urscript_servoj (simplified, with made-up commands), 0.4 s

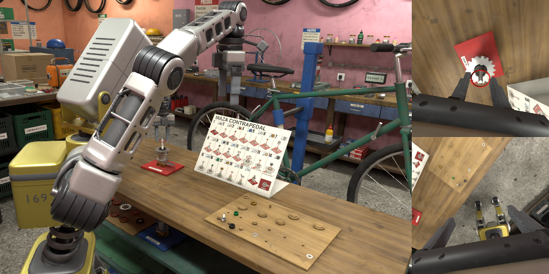R joints 150 -12 -132 39 -16 111 -138, 403 26 497, 0 0 -100, 0 -100 0, 110. L joints 74 89 -68 51 -94 95 63, 285 713 157, 0 0 -100, 98 20 0, 40. Torso joints 407. Base. Camera 153 -822 661, 21 93 -31, 98 -21 3
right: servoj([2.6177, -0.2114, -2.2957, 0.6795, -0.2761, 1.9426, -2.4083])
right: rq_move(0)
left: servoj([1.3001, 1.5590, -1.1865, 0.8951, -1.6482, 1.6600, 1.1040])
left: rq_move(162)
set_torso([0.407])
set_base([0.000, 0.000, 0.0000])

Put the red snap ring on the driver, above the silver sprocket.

left: servoj([1.2066, 1.5645, -1.2549, 0.9007, -1.5449, 1.5327, 1.1077])
left: rq_move(185)
set_base([0.000, 0.000, 0.0002])
